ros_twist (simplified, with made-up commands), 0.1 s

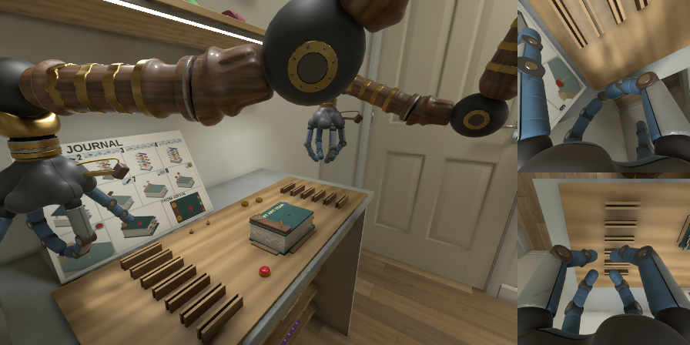R 588 -326 958, -1 0 -100, 70 71 -1, 37, tips 0 -29 179, 29 0 178, 0 28 179, -29 0 178. L 750 429 901, 1 0 -100, -96 -27 -1, 15, tips 0 17 162, 129 0 171, 0 -17 162, -121 0 174. Base. Camera 249 504 1168, 59 -75 -30, -79 -61 -1

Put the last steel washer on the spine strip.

right_twist: {linear: {x: 0.000, y: 0.000, z: 0.000}, angular: {x: 0.00, y: 0.00, z: 0.00}}
right_gripper: {position: 0.038}
right_thumb: {thumb_x: 0.000, thumb_y: 0.000, thumb_z: 0.000}
right_index: {index_x: 0.000, index_y: 0.000, index_z: 0.000}
right_middle: {middle_x: 0.000, middle_y: 0.000, middle_z: 0.000}
right_ring: {ring_x: 0.000, ring_y: 0.000, ring_z: 0.000}
left_twist: {linear: {x: -0.103, y: -0.173, z: 0.052}, angular: {x: 0.00, y: 0.00, z: -0.88}}
left_gripper: {position: 0.000}
left_thumb: {thumb_x: 0.000, thumb_y: 0.000, thumb_z: 0.000}
left_index: {index_x: 0.000, index_y: 0.000, index_z: 0.000}
left_middle: {middle_x: 0.000, middle_y: 0.000, middle_z: 0.000}
left_ring: {ring_x: 0.000, ring_y: 0.000, ring_z: 0.000}
cmd_vel: {linear: {x: 0.000, y: 0.000}, angular: {z: 0.00}}
